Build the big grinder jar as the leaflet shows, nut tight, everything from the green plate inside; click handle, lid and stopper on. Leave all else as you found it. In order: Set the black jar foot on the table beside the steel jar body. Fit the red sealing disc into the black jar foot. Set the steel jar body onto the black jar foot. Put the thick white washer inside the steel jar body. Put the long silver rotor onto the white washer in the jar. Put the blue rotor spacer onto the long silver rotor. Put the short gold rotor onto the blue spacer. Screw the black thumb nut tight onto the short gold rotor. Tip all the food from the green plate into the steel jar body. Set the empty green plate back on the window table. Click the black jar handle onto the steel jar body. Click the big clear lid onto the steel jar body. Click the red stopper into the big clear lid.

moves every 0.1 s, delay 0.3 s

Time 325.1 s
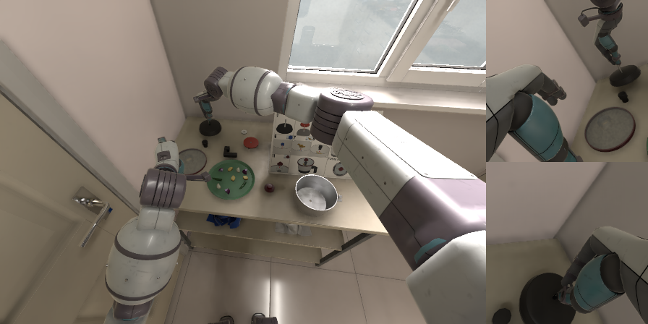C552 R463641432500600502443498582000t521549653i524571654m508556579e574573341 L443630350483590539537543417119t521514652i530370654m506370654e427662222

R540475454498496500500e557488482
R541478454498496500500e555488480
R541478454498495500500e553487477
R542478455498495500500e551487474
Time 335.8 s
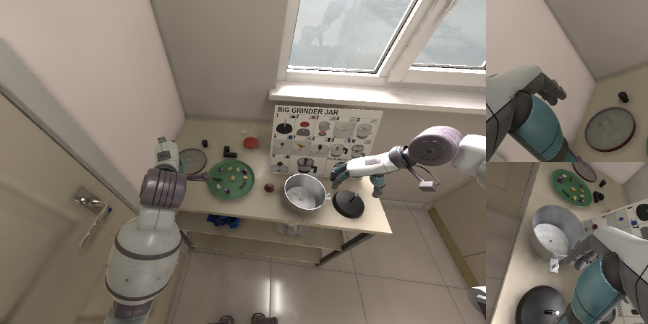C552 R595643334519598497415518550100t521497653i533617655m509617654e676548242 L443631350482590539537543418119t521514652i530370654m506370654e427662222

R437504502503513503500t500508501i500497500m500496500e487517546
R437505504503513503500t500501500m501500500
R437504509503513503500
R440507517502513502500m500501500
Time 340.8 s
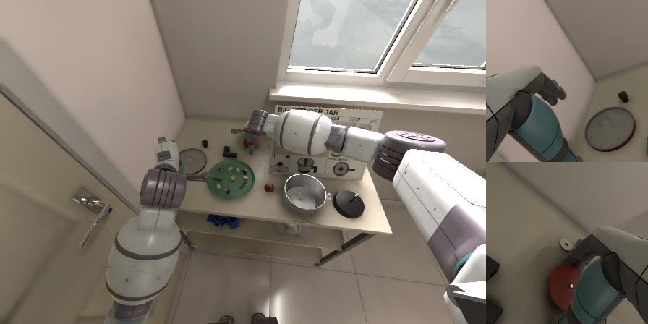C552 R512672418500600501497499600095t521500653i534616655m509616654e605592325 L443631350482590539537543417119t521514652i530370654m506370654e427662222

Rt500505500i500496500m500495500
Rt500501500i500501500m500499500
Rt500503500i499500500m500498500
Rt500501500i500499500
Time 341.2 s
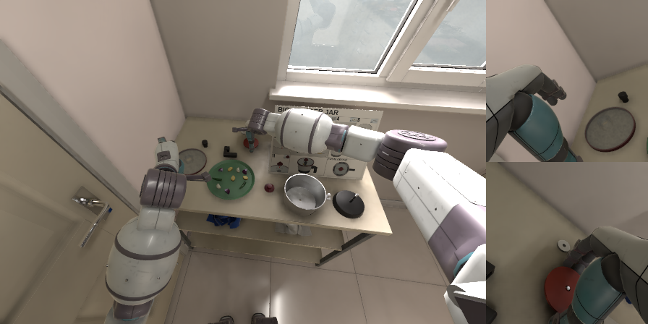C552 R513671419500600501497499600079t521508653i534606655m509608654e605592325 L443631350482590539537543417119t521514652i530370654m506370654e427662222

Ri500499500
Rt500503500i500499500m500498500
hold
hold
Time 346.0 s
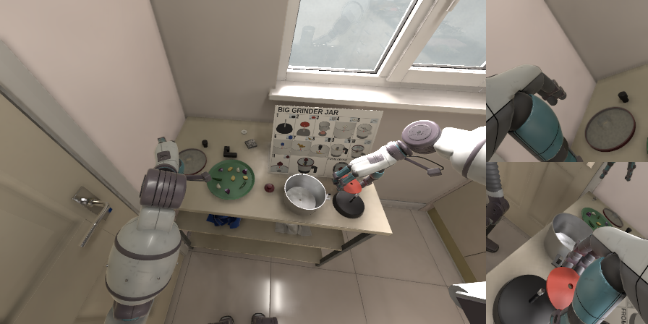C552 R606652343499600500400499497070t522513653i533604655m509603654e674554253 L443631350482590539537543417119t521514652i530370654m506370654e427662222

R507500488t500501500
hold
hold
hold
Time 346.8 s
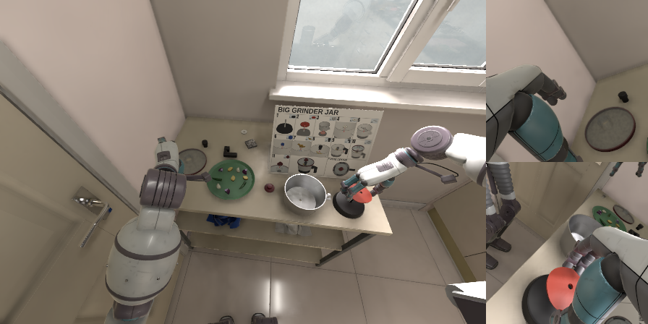C552 R611653334504600496400504497070t521513653i533604655m509603655e675551248 L443631350482590539537543417119t521514652i530370654m506370654e427662221

R499504501
R497505502
R498505502t501501500
R499504501
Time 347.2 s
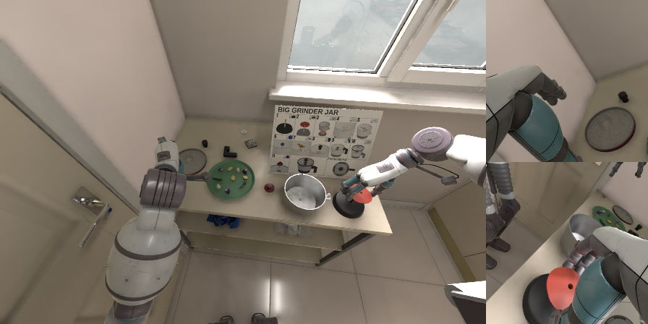C552 R612654334503600497400503497070t521513653i533604655m509603655e675552248 L443631350482590539537543417119t521514652i530370654m506370654e427662222

R500503499
R501503499
R501503499
R501502499t500499500m500501500
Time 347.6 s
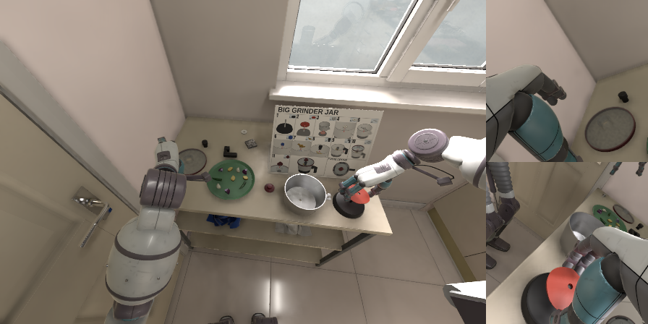C552 R611656334503600496400503497070t522513653i533604655m509603655e675552249 L443631350482590539537543417119t521514652i530370654m506370654e427662221

hold
hold
hold
hold
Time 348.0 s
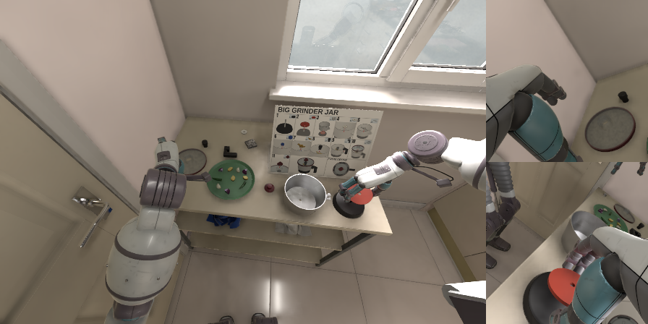C552 R611657334503600497400503497070t522513653i533604655m509604654e675552249 L443631350482590539537543417119t521514652i530370654m506370654e427662222

hold
Rt500499500
Rt500495500i500504500m500504500
Rt500492500i500507500m500507500
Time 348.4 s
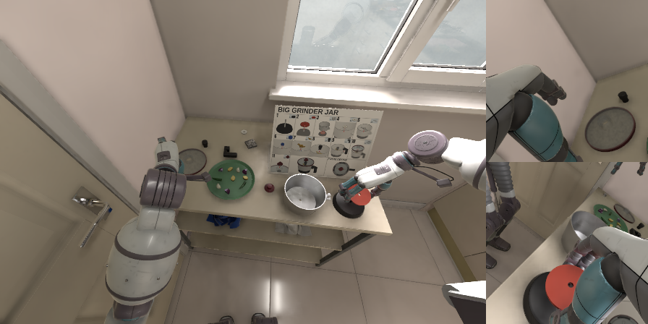C552 R611657334503600497400503497071t522513653i533604655m509604654e675552249 L443631350482590539537543417119t521514652i530370654m506370654e427662222

Rt500490500i500510500m500510500
Rm500507500
hold
Rt500499500
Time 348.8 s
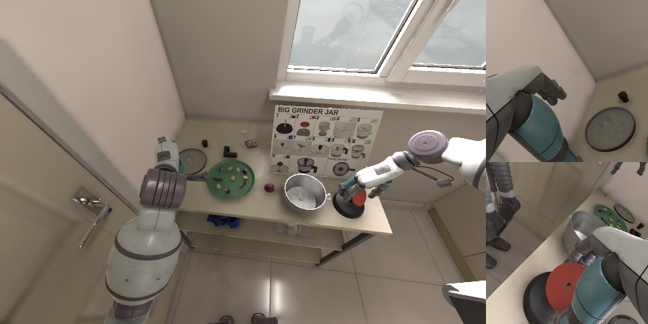C552 R611657334503600497400503497085t521505653i533611655m509611655e675552249 L443631350482590539537543417119t521514652i530370654m506370654e427662222

R500496500
R500490500
R500484500
R500481500
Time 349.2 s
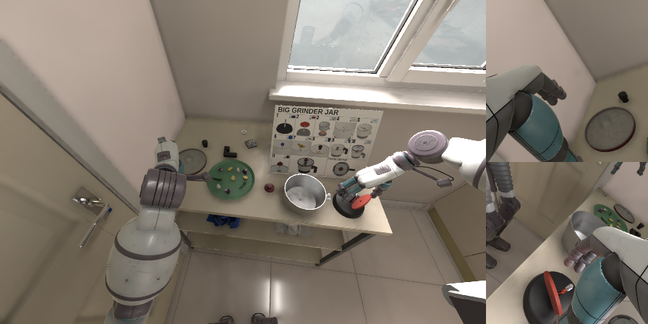C552 R611656334503600496400503497092t521502653i533614655m509614654e675552249 L443631350482590539537543417119t521514652i530370654m506370654e427662221

R500481500
R500483500
R500489500
R500495501
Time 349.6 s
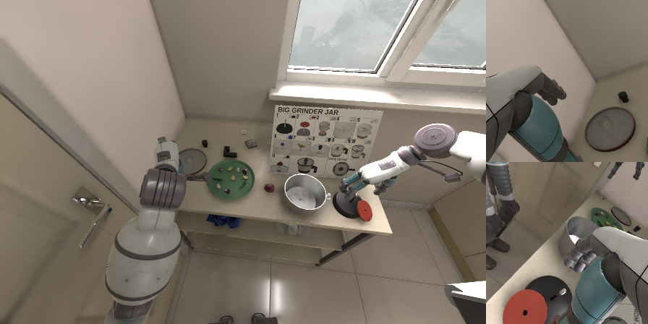C552 R612648334503600497400503497092t521502653i533614655m509614654e675550246 L443631350482590539537543417119t521514652i530370654m506370654e427662222

hold
hold
R505504496503493504500
R510508492506485508500
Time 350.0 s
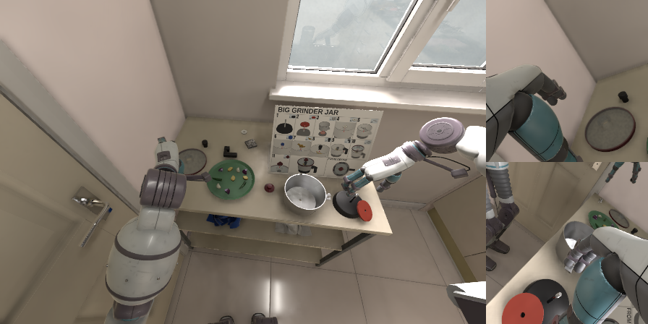C552 R611645334503600497400503497092t521502653i533614655m509614654e675549245 L443631350482590539537543417119t521514652i530370654m506370654e427662221

R515511488509478510500
R517513486512474511500
R518515486515472511500
R518516486516471510500
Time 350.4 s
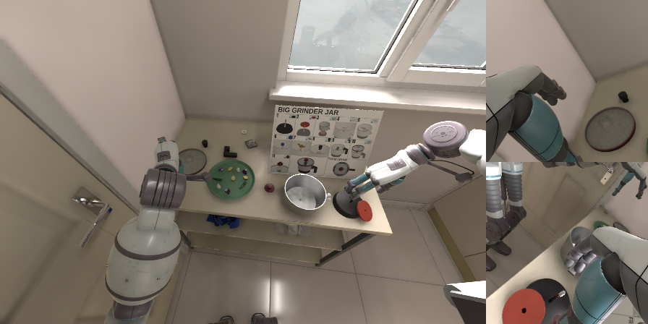C552 R615648331493600505403495477092t521502653i533614655m509614654e676549244 L443631350483590539537543417119t521514652i530370654m506370654e427662222

R518515486517472508500
R517514487518475507500
R514512489516480505500
R510509491512485503500
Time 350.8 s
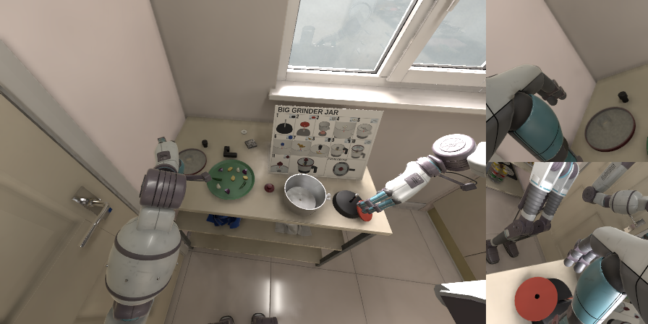C552 R622655326472594521423491437092t521502653i533614655m509614654e676549242 L443631350483590539537543417119t521514652i530370654m506370654e427662221

R505505495507491501500
R501502499502497500500
hold
R500500501
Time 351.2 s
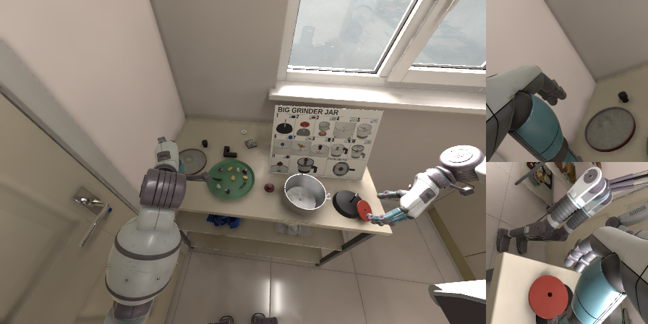C552 R626658323461587530440501420092t521502653i533614655m509614654e676548239 L443631350482590539537543417119t521514652i530370654m506370654e427662222

R500501500
R500510500501500501500
R499519501
R497523503501500501500
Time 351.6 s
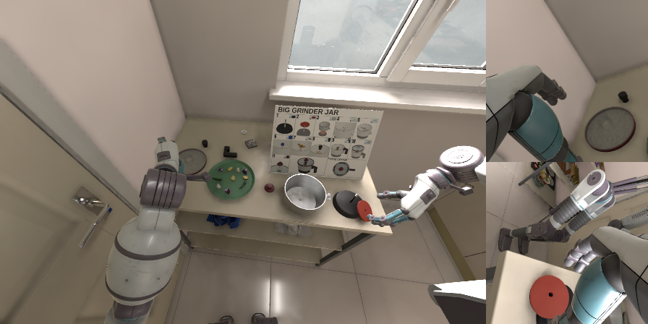C552 R626658323461587530440501420092t521502653i533614655m509614654e676548240 L443631350482590539537543417119t521514652i530370654m506370654e427662222

R496520504
R495515504
R496510503
R497505501
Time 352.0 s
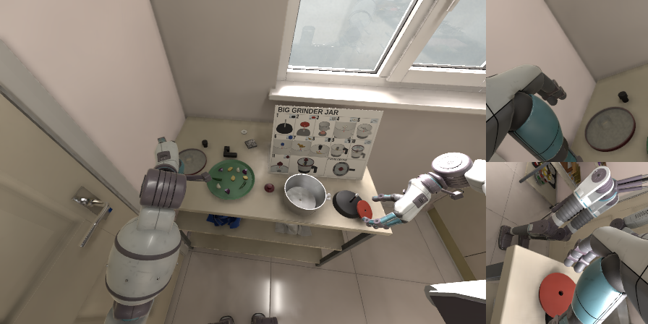C552 R625667324459586531440501420092t521502653i533614655m509614654e676551244 L443631350482590539537543417119t521514652i530370654m506370654e427662221

R499502500
hold
hold
Rt500502500i500499500m500498500
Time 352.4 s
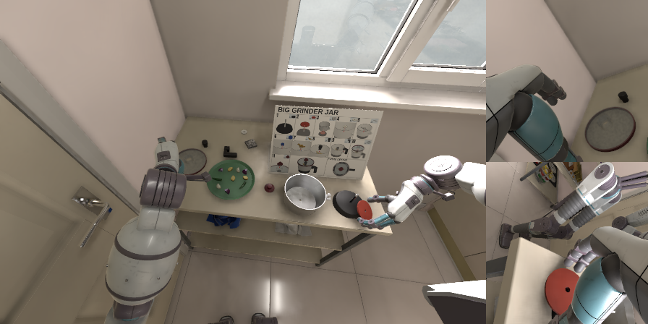C552 R624670325460586531440501420092t521502653i533614655m509614654e675553246 L443631350482590539537543417119t521514652i530370654m506370654e427662222

R499500501t500505500i500496500m500495500
R499500501501500500500t500505500i500492500
Rt500505500i500496500m500495500
Rt500505500i500496500m500495500
Rt500505500i500496500m500495500
Rt500502500i500499500m500499500
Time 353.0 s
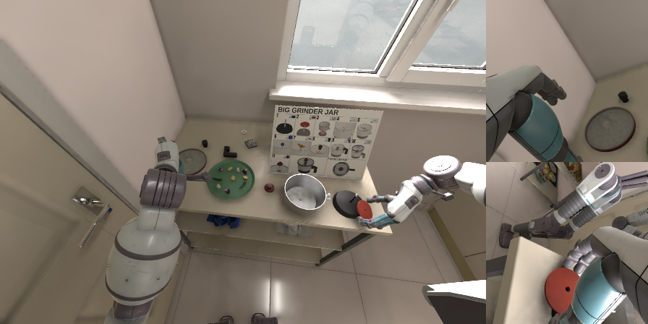C552 R623670325460586532440502420083t521506653i533609655m509610654e675553245 L443631350482590539537543417119t521514652i530370654m506370654e427662221

Rt500503500i500499500m500499500
Ri500499500m500499500
hold
Ri500498500m500498500
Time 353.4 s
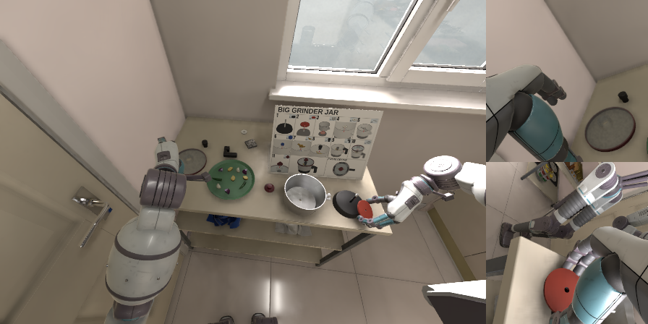C552 R623670325460586532440502420076t522510653i533606655m509606655e675553245 L443631350482590539537543417119t521514652i530370654m506370654e427662222

Rt500503500
hold
Rm500498500
hold
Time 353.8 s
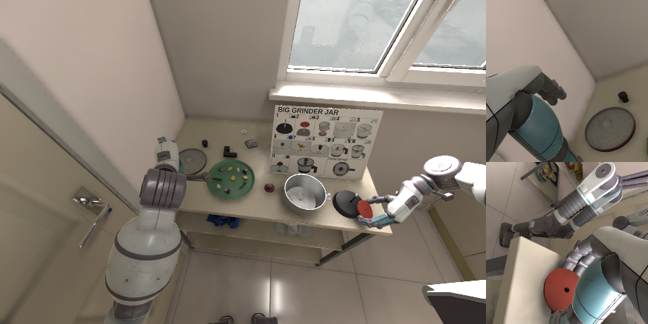C552 R623670325460586532440502420074t522511653i533605655m509606655e675553245 L443631350482590539537543417119t521514652i530370654m506370654e427662222

hold
R500499500
R501498500
R501497499
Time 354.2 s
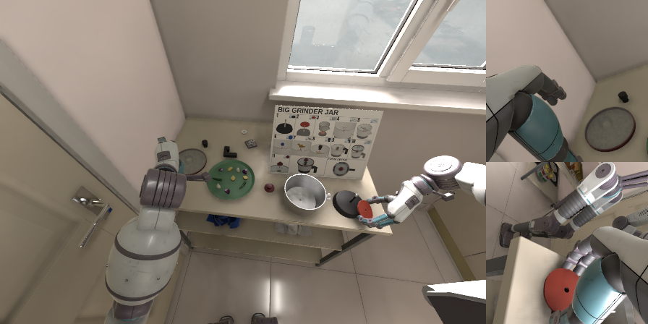C552 R623670325460586532440502420074t522511653i533605655m509605655e675553245 L443631350482590539537543417119t521514652i530370654m506370654e427662222

R501495499
R501494499
R501493499i500498500m500498500
hold
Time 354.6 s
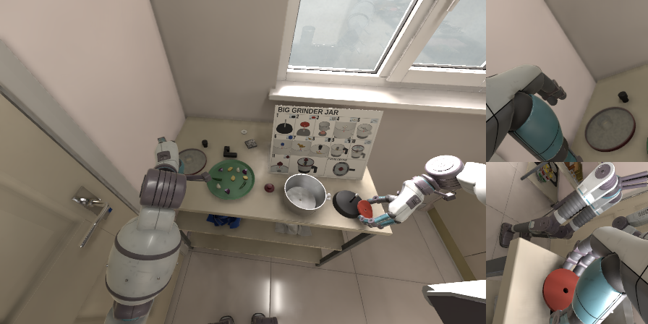C552 R624668324460586532440502420072t522512653i533604655m509605655e675552245 L443631350482590539537543417119t521514652i530370654m506370654e427662222

hold
R501500500
hold
hold
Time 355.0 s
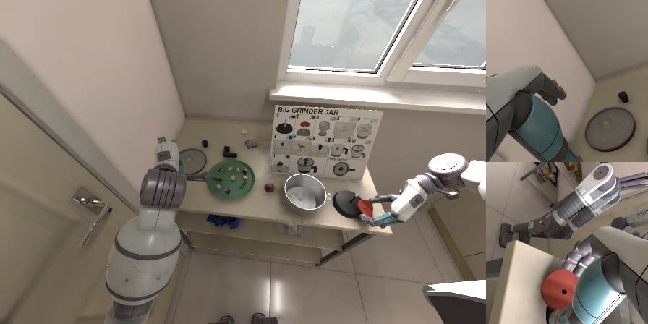C552 R624667324460586532440502420070t522513653i533603655m509603655e676551244 L443631350482590539537543417119t521514652i530370654m506370654e427662222

hold
R499503500
R498505500
R499506500
R499505501
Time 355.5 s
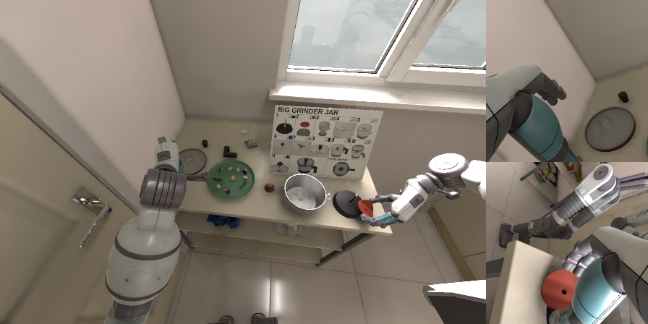C552 R624667324460586532440502420070t522513653i533603655m509603655e676551244 L443631350482590539537543417119t521514652i530370654m506370654e427662222

R499505501
R499505501
R499505501t500502500
R498504501
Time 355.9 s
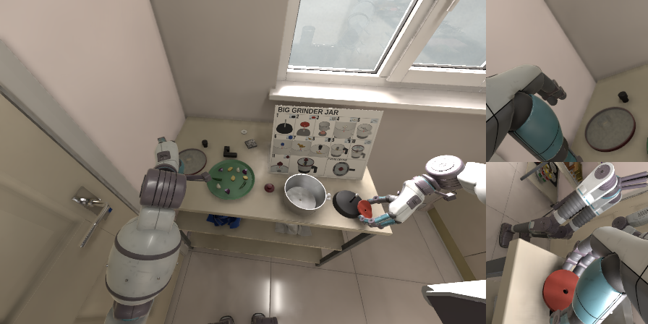C552 R623669324460586532440502420072t521511653i533603655m509604655e675552245 L443631350482590539537543417119t521514652i530370654m506370654e427662222

R499502501
hold
hold
R499500501497501496500t501505500
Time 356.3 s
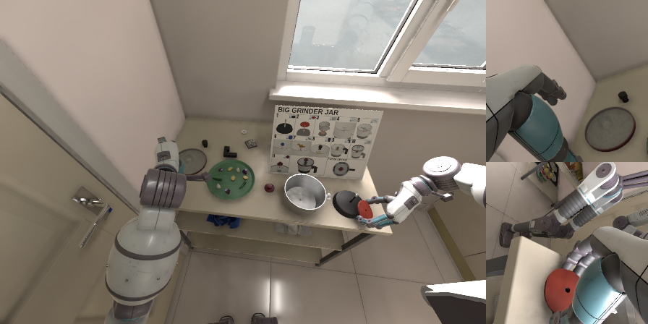C552 R623671325460586532440502420074t521510653i533604655m509604655e675553246 L443631350482590539537543417119t521514652i530370654m506370654e427662222

R498499502493501492500
R498499502492500490500
R498500502492500490500
R498501501492500491500
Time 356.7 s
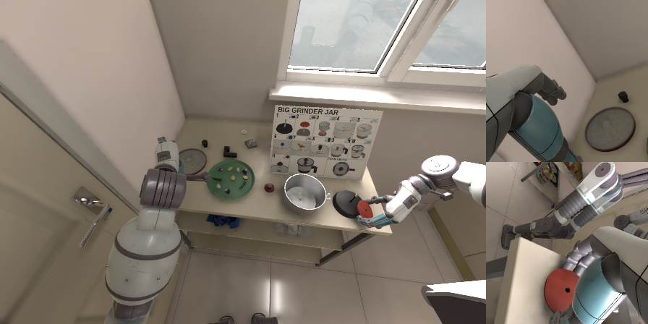C552 R623671325465589528439501421074t522510653i534604655m509604655e675554247 L443631350482590539537543417119t521514652i530370654m506370654e427662222

R498501501492500491500
R499500502493500490500t500504500e496504516
R498501502493500491500
R498500501496500495500t500503500
